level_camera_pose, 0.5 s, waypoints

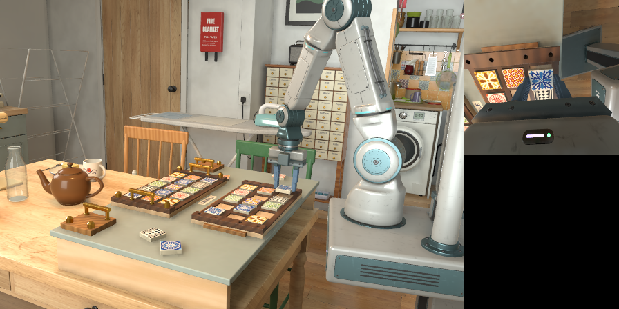R 184 397 1267, 0 100 0, 91 0 -41, 47. Base. Camera 556, 1 23 97, 100 -4 0
R546599567500600500591500459047 B500500500

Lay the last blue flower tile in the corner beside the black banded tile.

R546603567500600500591500459044
